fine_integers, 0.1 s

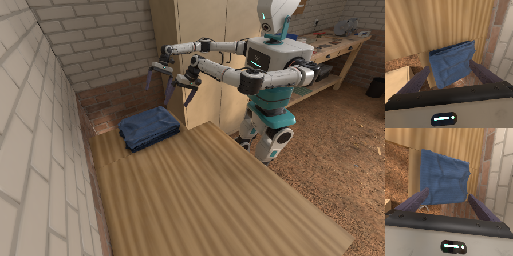R 704 -212 241, 42 36 -83, 84 19 51, 128. L 615 -12 241, 50 -9 -86, 84 31 45, 128. Base. Camera 728 838 743, -18 -76 -63, -96 26 -5
70405,-21209,24072,17245,23167,8573,12754,61516,-1192,24125,15835,21207,3216,12800,0,0,0

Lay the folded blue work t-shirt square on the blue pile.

done
